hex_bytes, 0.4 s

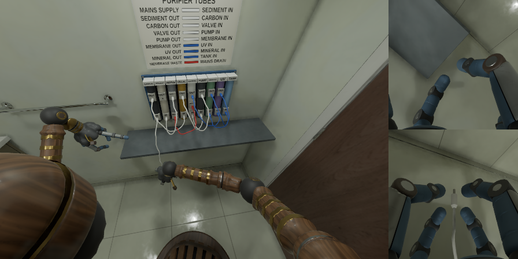R -207 894 457, -27 89 36, -93 -34 16, 43, tips 0 -31 178, 31 0 179, 0 31 179, -32 0 179. L -530 607 511, 21 94 28, 7 27 -96, 24, tips 0 22 179, 146 0 158, 0 -22 179, -146 0 157. Base. Head 15 44. Camera 1586, 0 70 72, 100 0 0

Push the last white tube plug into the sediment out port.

7408E593382983D7F1DB48008447ED79C8007DA7FF79D7DA8638007DA7FF8017FF800800800E04800800800800800800800800800800800800800800800800800
